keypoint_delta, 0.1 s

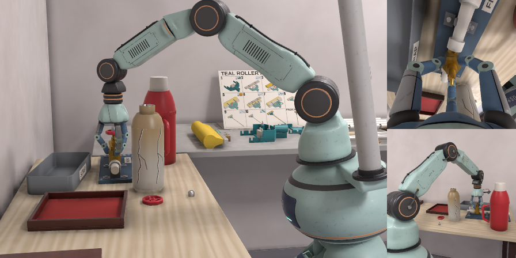R -250 363 1596, 0 100 0, 100 0 -9, 28, tips 0 -21 146, 19 11 146, -19 12 146. Base. Camera 1227, 0 18 98, 100 0 0

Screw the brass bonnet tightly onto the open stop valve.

R501499500514500500485500500t500521489i474486483m524485485 B500500500
